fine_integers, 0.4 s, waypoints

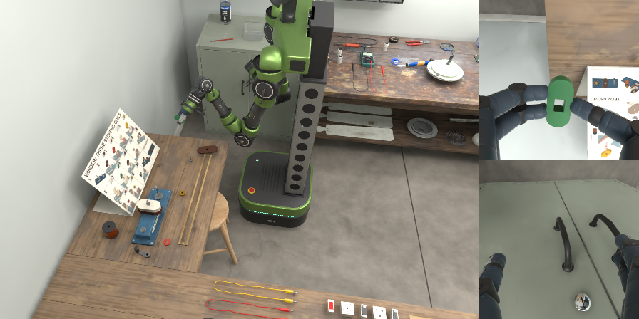R 216 -531 598, 17 -37 -91, 98 12 13, 126, tips 0 -75 146, 12 74 147, -12 74 147. L 521 239 927, 56 3 -83, 2 100 5, 21, tips 0 19 128, 12 -18 130, -12 -19 130. Base. Camera -21 1511 2175, 12 -64 -76, -99 -17 -1
21616,-53120,59783,18530,20323,-2296,12610,0,-7487,14558,1152,7366,14673,-1151,7367,14673,52054,23946,92672,455,25439,574,2081,0,1945,12835,1152,-1838,12991,-1151,-1854,13004,0,0,0

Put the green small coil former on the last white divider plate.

21599,-53112,59795,18531,20323,-2290,12610,0,-7483,14560,1151,7361,14675,-1151,7361,14675,45834,39133,95546,238,27161,2588,594,0,1081,12429,1152,-1143,12711,-1151,-1186,12687,9,-2,-2
